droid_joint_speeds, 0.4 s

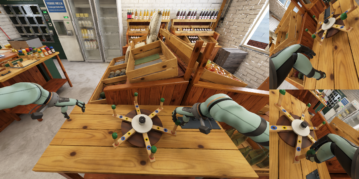R joints 34 65 -22 129 92 -85 42, 422 -204 994, 0 0 -100, 76 64 0, 16, tips 14 24 105, 17 53 106, 3 52 106. L joints 75 96 -78 113 125 -46 -14, 452 304 1012, 0 0 -100, -63 77 0, 58, tips 13 -3 105, 18 -75 105, 3 -75 105. Torso joints 271. Base. Head 1 32. Camera 133 2 1412, 79 1 -61, 1 -100 0

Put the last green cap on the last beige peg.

[-0.06, -0.05, -0.01, -0.01, -0.07, 0.02, -0.03, 0.98, 0.000, 0.000, 0.000, 0.000, 0.000, 0.000, 0.000, 0.000, 0.000, 0.00, 0.00, 0.00, 0.00, 0.00, 0.00, 0.00, 0.27, 0.000, 0.000, 0.000, 0.000, 0.000, 0.000, 0.000, 0.000, 0.000, 0.000, 0.000, 0.000, 0.000, 0.00, 0.00]
